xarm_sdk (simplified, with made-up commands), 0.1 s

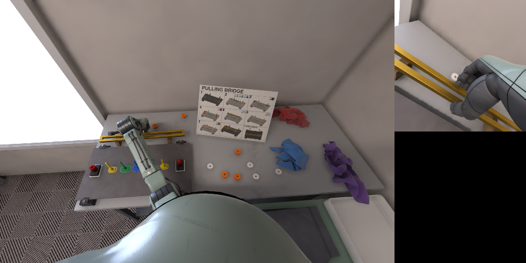R 595 422 64, 0 -1 -100, 97 24 0, 36, tips 19 28 148, 31 83 150, 8 83 149, -13 48 73. Base. Head 10 53. Camera 105 14 827, 60 10 -80, 17 -98 0
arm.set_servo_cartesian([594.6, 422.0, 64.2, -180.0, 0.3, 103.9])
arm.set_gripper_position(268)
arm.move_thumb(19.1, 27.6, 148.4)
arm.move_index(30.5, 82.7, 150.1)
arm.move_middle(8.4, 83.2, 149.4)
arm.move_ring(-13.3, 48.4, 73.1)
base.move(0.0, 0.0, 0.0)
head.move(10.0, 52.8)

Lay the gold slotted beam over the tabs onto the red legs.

arm.set_servo_cartesian([593.7, 422.0, 97.0, -180.0, 0.3, 103.9])
arm.set_gripper_position(159)
arm.move_thumb(21.4, 53.1, 141.6)
arm.move_index(28.8, 69.5, 147.0)
arm.move_middle(8.0, 72.0, 145.6)
arm.move_ring(-13.3, 49.4, 70.1)
head.move(9.9, 52.8)
